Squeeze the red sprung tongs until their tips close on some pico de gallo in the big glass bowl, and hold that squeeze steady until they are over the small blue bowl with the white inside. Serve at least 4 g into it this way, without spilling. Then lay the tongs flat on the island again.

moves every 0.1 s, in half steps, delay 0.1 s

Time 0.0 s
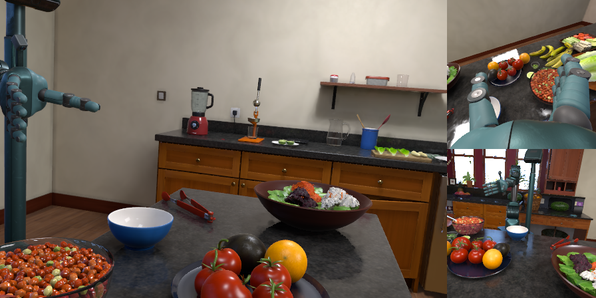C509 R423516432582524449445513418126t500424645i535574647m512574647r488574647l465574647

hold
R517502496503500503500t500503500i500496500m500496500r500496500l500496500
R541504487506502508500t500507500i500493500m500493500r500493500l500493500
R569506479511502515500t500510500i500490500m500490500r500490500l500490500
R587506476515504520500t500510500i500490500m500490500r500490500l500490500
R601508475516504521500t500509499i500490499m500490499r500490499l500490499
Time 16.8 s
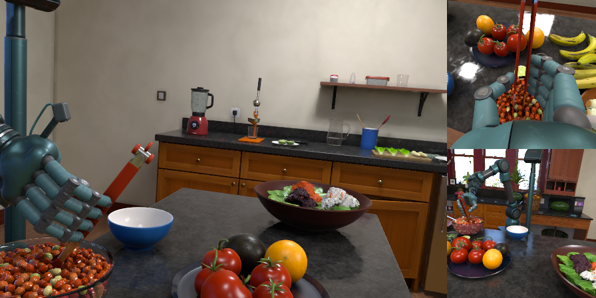C509 R451549392583556500500500400020t500480643i535520646m512519646r488518646l465516645

R501488498
R503472500
R506458499
R508450499
R508446499t500511496i500491498m500493498r500495498l500496499
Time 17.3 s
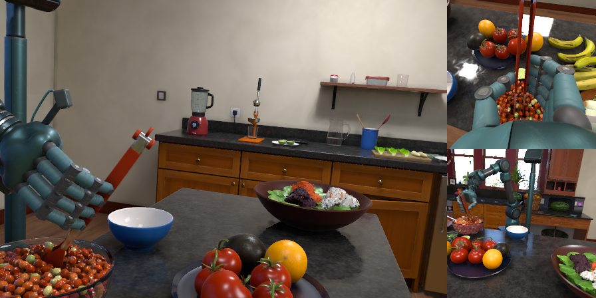C509 R452543392583556500500500400018t500481643i535519646m512518646r488517646l465516646

R507446501
R507452501
R504462501
R503480500
hold
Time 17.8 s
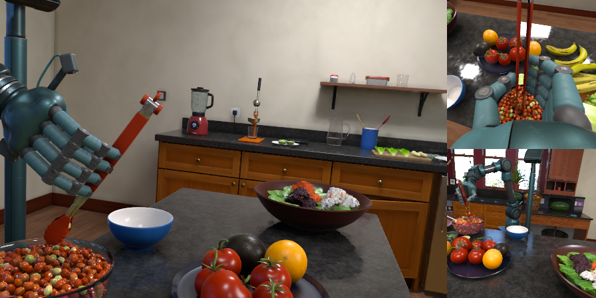C509 R453531392583556500500500400016t500482643i535517646m512516645r488516645l465515645

hold
hold
hold
hold
hold
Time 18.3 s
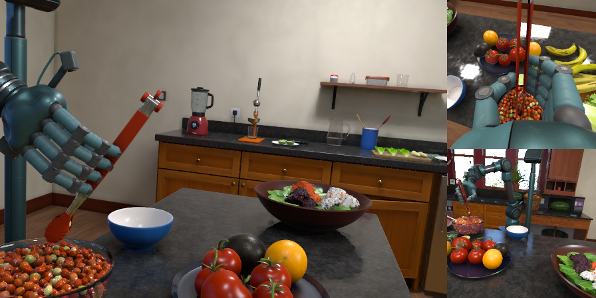C509 R454531392583555500500500400016t500482643i535517646m512516645r488516645l465515645

hold
hold
hold
hold
hold
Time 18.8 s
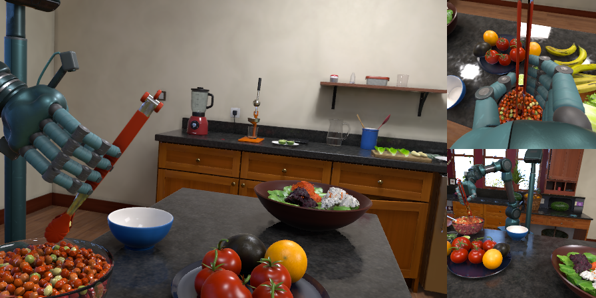C509 R454531392583555500500500400016t500482643i535517646m512516645r488516645l465515645

hold
hold
hold
hold
hold
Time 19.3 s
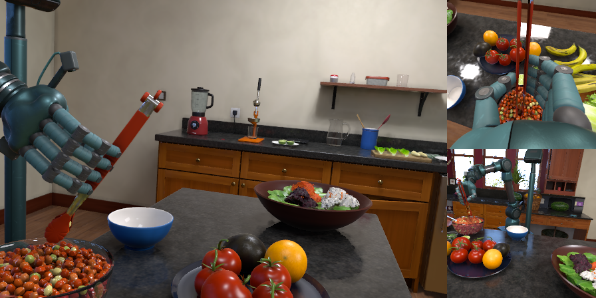C509 R454531392583555500500500400016t500482643i535517646m512516645r488516645l465515645

hold
hold
hold
hold
hold
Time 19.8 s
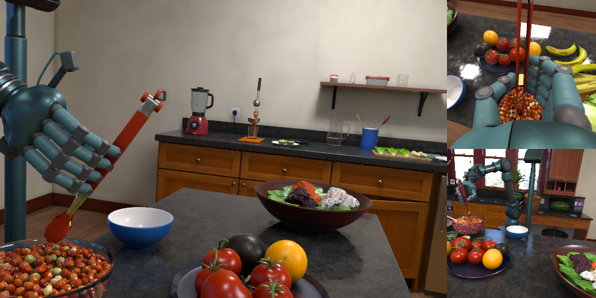C509 R454531392583555500500500400016t500482643i535517646m512516645r488516645l465515645

hold
hold
Rt500510497i500492498r500496500
hold
hold
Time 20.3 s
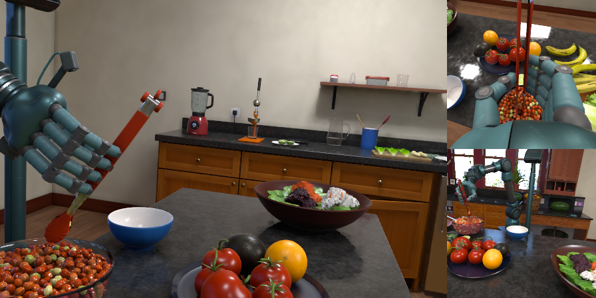C509 R454531392583555500500500400015t500483643i535517646m512516645r488515646l465515645

hold
Rt500511497i500492497m500494499r500496499l500497500
hold
hold
Rt500512496i500491497m500494498r500495498l500496499
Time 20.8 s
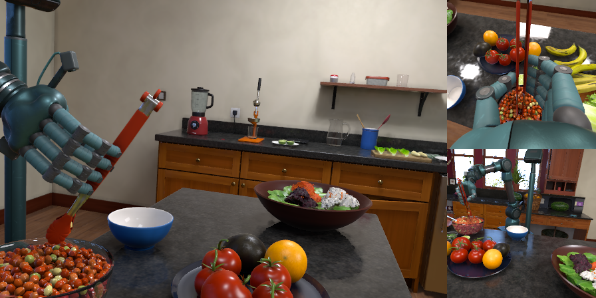C509 R454531392583555500500500400015t500483643i535516646m512516646r488515646l465514646

hold
hold
hold
hold
hold
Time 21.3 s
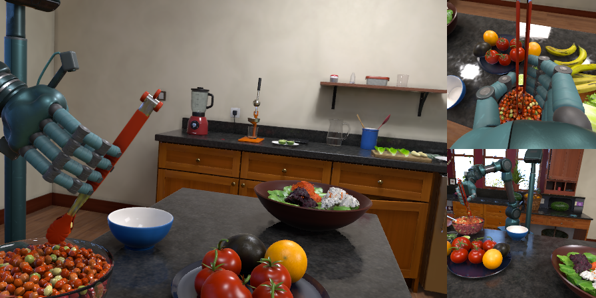C509 R454531392583555500500500400014t500483644i535516646m512515646r488515646l465514646

hold
hold
hold
hold
hold
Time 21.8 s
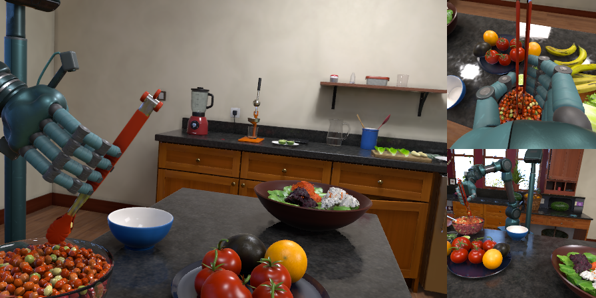C509 R454531392583555500500500400014t500483644i535516646m512515646r488515646l465514646

hold
hold
R501498506500498500500
R503500513
R503500521499496502500
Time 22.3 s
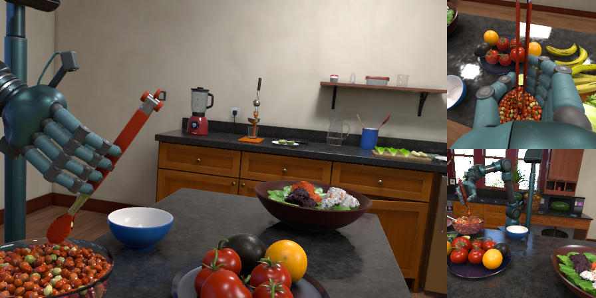C509 R454531393583555501501500400014t500483644i535516646m512515646r488515646l465514646

R504500527500496503500
R506500534500494503500
R508502540500492503500
R510502547499490502500
R511502553499490502500
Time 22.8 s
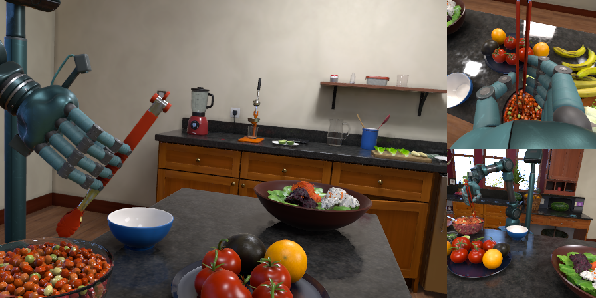C509 R455532401582557505506500400014t500483644i535516646m512515646r488515646l465514646

R511502559499490504500
R513502563499488504500
R514502568499488504500
R514504571500486503500
R514502571500486503500
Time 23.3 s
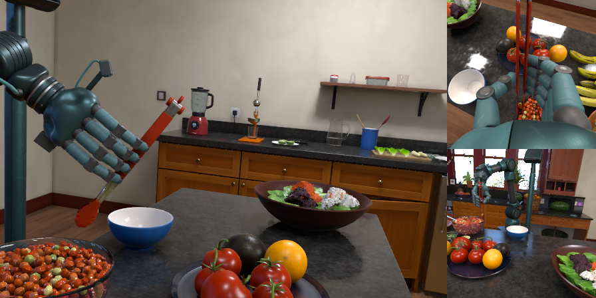C509 R458533418579560512516499401014t500483644i535516646m512515646r488515646l465514646

R515504570500486503500
R516502572500486503500
R514502571500486503500
R514502571500486500500
R514504571500486500500
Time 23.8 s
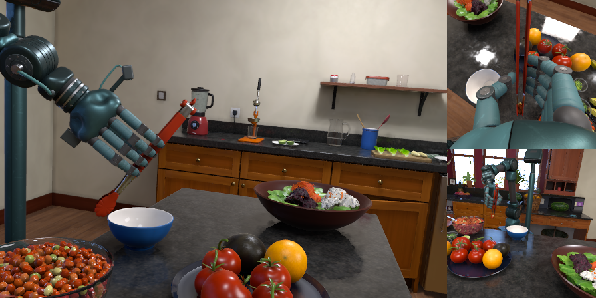C509 R462533437576561522528499404014t500483644i535516646m512515646r488515646l465514646

R514504571502486501500
R514502571502488501500
R514502571500488500500
R514502571500486500500
R515504570500486500500
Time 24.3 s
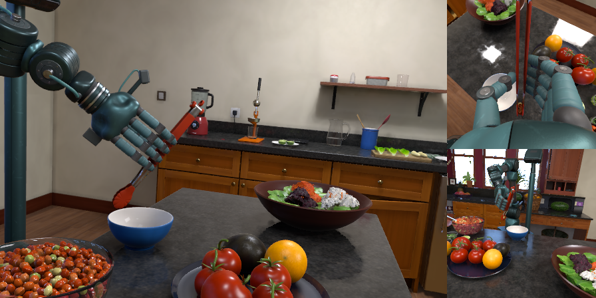C509 R466534455573562531539500408014t500483644i535516646m512515646r488515646l465514646

R515506570500486500500
R514512568501486498500
R512520564503488500500
R511536553
R508548538500496500500
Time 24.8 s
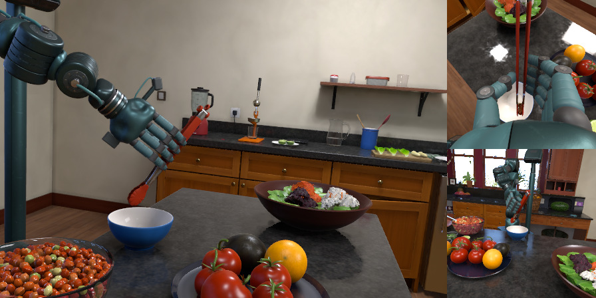C509 R469538473569561539549500413014t500483644i535516646m512515646r488515646l465514646

R505554525
R503550518
R501542514
R502538510
R502532510
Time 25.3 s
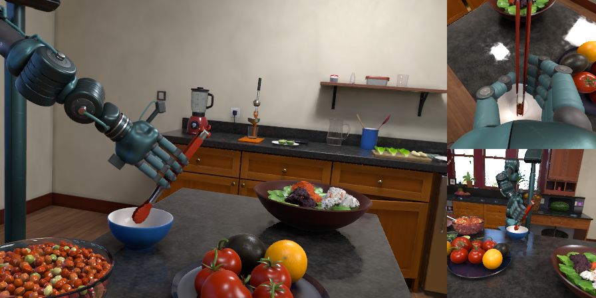C509 R470550479568561540550500414014t500483644i535516646m512515646r488515646l465514646

R501524508
R499514504
hold
hold
hold
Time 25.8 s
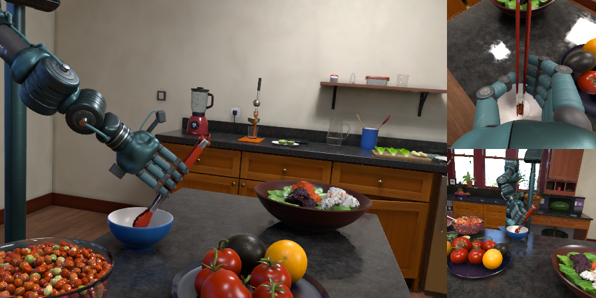C509 R471555480568561540550500414014t500483644i535516646m512515646r488515646l465514646

hold
hold
hold
hold
hold
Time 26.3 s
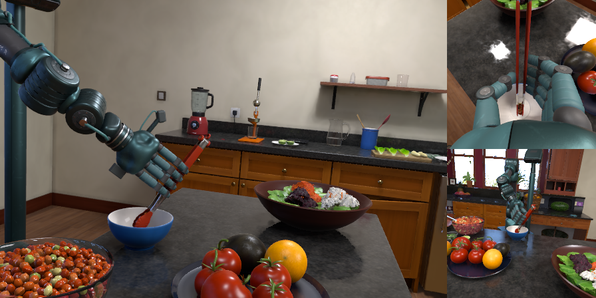C509 R471555480568561540550500414014t500483644i535516646m512515646r488515646l465514646

hold
hold
Rt500508497i500495498m500496499r500497499l500498499
Rt500501500i500499500m500499500r500499500l500499500
Rt500499500i500501500m500501500r500501500l500501500
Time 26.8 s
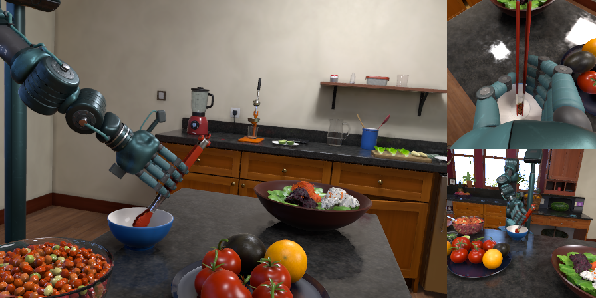C509 R471555480568561540550500414015t500482644i535516646m512516646r488515646l465514646

hold
Rt500500499i500500499m500501500r500501500l500501500
Ri500500499r500501499l500501499
Rt500501499i500501499m500501499r500502499l500502499
Rm500501499
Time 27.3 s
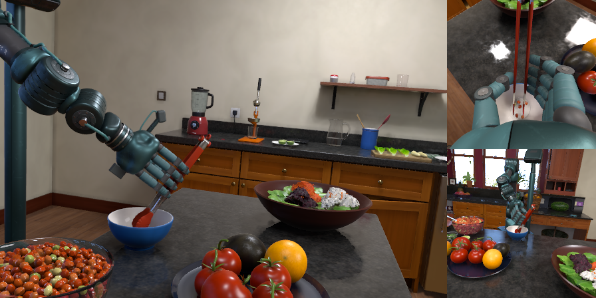C509 R471555480568561540550500414023t500477645i535519646m512519647r488518646l465517646

hold
Rt500503498i500499500
Rt500504498
Rt500505498i500498500r500498500
Rt500503499i500501500m500501500r500501500l500501500
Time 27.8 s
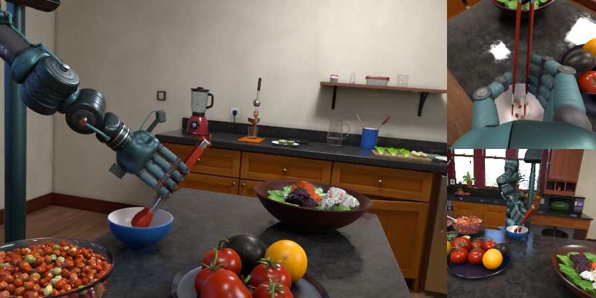C509 R471555480568561540550500414026t500476644i535521646m512521646r488520646l465519646

Rt500505499i500499500m500499500r500499500l500499500
Rt500508498i500498500m500497500r500498500l500497500
Ri500496499m500496499l500496499
Rt500508498r500497499
Rt500506498r500497499
